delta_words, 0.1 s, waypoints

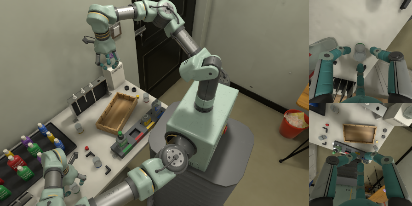R -220 687 806, 0 100 0, 73 0 68, 24, tips 0 -20 146, 17 10 146, -17 10 147. L -378 998 371, 0 100 0, 98 0 21, 53, tips 0 34 146, 30 -18 146, -30 -17 146. Base. Camera 1958, -1 77 64, 100 2 0

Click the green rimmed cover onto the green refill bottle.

R right 0 tipaway 0 close 1t500500500i500500500m500500500 L down 28 ccw 1 close 11t500494500i496502500m504502500 B500500500
